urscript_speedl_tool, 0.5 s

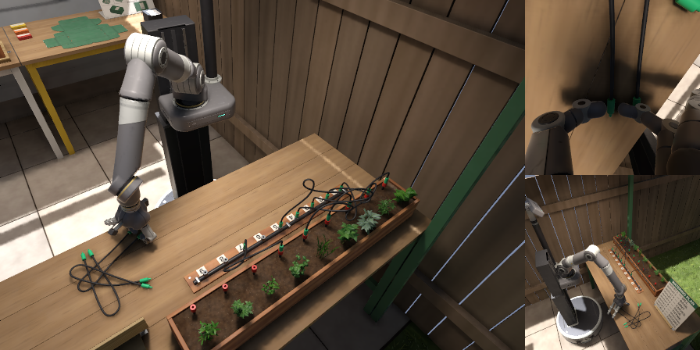R -410 1040 715, -8 100 4, -85 -9 52, 17, tips 0 -21 157, 30 125 157, 0 19 159, -30 124 158. Base. Camera 1873, 3 70 71, 100 -4 0

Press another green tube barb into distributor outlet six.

speedl(in_tool([0.001, 0.000, 0.010, 0.00, 0.00, 0.00]), a=5)
rq_move(248)
set_thumb([0.000, 0.009, 0.002])
set_index([0.000, 0.004, -0.006])
set_middle([0.000, -0.009, 0.005])
set_ring([0.000, 0.003, -0.003])
set_base([0.000, 0.000, 0.000])
